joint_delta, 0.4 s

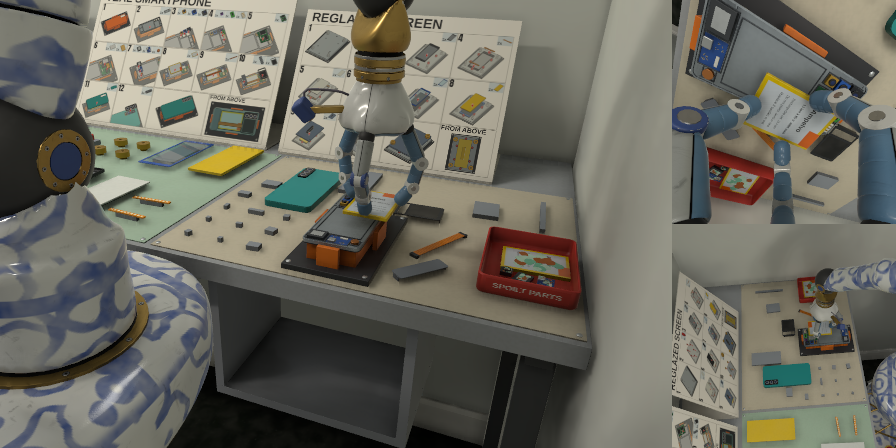R joints -9 16 -33 119 13 47 -43, 421 -133 69, 3 0 -100, 98 18 3, 53, tips 0 -32 145, 32 16 146, -33 16 146. Torso joints 435. Base. Camera -152 -419 324, 78 46 -42, 52 -85 3

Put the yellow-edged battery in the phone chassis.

R475452496575468470528485t500504498i488496497m512496496 B500500500
